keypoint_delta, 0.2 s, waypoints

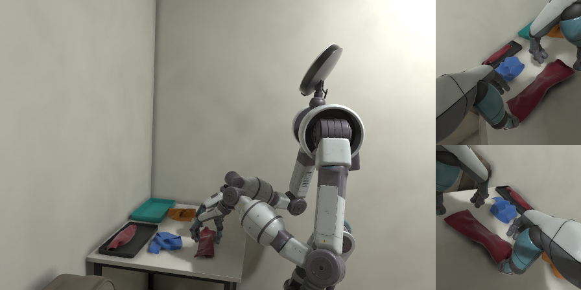R -1 621 1457, 0 100 0, -99 0 -17, 72, tips 21 12 153, 30 104 154, 6 105 155. L -10 622 1279, 0 100 0, 97 0 -24, 73, tips 21 -11 153, 30 -105 155, 6 -105 154. Base. Camera 704, 1 14 99, 100 -6 0

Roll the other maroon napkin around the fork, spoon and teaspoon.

R500500500505500501496500499t500499500i500501500m500501500 L500500500507501498493501502t500504500i500497500m500497500 B500500500
